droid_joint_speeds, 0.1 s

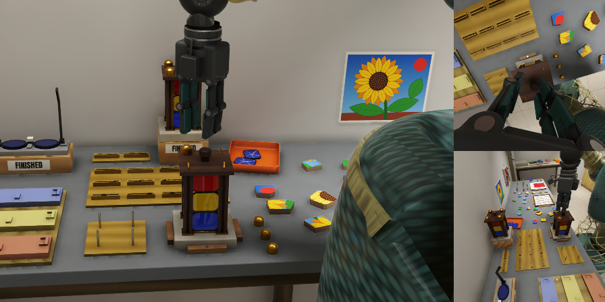R joints 136 2 66 98 137 69 114, 570 233 1020, 0 1 -100, -61 -79 0, 32. Torso joints 482. Base. Camera -481 383 1426, 90 -17 -40, -17 -98 3

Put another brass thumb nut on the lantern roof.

[-0.17, 0.43, 0.37, 0.50, -0.36, 0.18, -1.54, 0.71, 0.000, 0.000, 0.000, 0.00]
